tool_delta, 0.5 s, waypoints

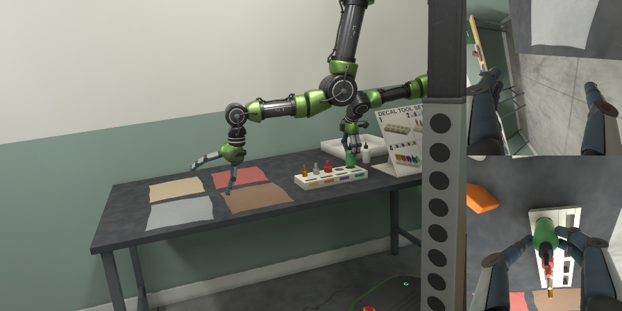R 470 429 1496, -2 100 -1, 23 0 -97, 32, tips 0 -25 145, 12 24 146, -12 26 147. L -119 361 1132, -71 70 -5, 70 71 6, 126, tips 0 75 145, 12 -74 147, -12 -74 147. Base. Camera 1331, -3 25 97, 99 12 0

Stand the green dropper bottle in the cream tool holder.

R501498507500497500485t500510498i500492498m500491498 L500500500 B500500500
